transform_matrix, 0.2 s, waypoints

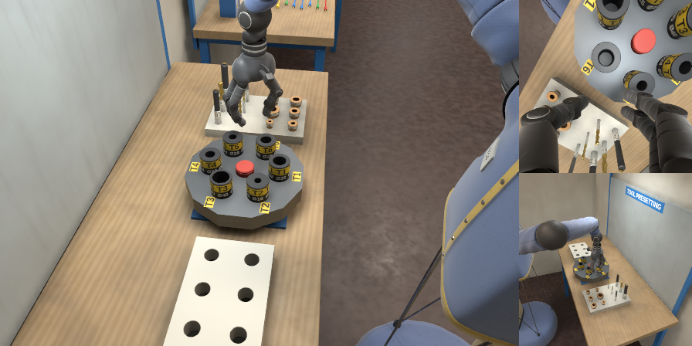R 686 -211 157, 2 2 -100, 71 71 3, 56, tips 0 -40 177, 15 38 178, -15 38 178. Base. Camera 360 629 805, 25 -67 -70, -94 -34 0
matrix: -0.709 0.705 0.018 0.686 0.705 0.708 0.020 -0.211 0.002 0.027 -1.000 0.157; gripper: 0.056; thumb: 0.000 -0.040 0.177; index: 0.015 0.038 0.178; middle: -0.015 0.038 0.178
base: 0.000 0.000 0.000

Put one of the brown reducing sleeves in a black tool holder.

matrix: -0.708 0.706 0.017 0.687 0.706 0.708 0.013 -0.266 -0.003 0.021 -1.000 0.149; index: 0.015 0.038 0.177
